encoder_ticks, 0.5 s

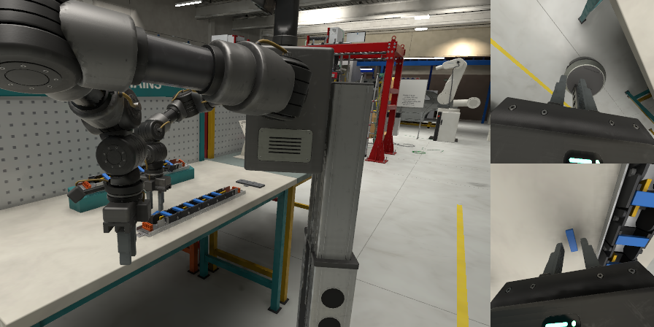R joints 80 30 -110 98 -67 -12 79, 483 -226 34, 0 -1 -100, -98 19 0, 33. L joints 102 46 -123 139 -67 -13 5, 352 300 146, 1 0 -100, 12 -99 0, 22. Torso joints 857. Base. Camera 96 847 476, 5 -97 -23, -100 -6 4
2962,2388,800,3168,1284,1913,2945,33,3207,2572,650,3628,1282,1905,2103,22,857,0,0,2048

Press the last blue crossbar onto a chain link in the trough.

2947,2381,781,3144,1313,1905,2928,33,3208,2572,650,3629,1282,1905,2104,22,856,0,0,2048
